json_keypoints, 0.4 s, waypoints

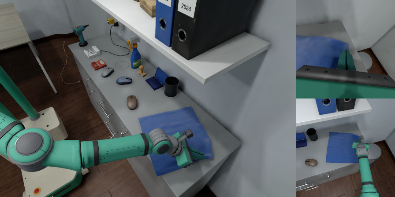R 657 736 28, 34 65 -68, 89 -45 1, 3. Camera 794 353 779, -55 38 -74, 57 82 0
{"arm": {"points": [616.7, 657.3, 109.5, 646.6, 740.8, 27.8, 667.3, 730.4, 28.0]}}

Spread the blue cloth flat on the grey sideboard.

{"arm": {"points": [612.4, 649.1, 146.4, 646.6, 736.7, 71.3, 664.7, 727.9, 71.9]}}
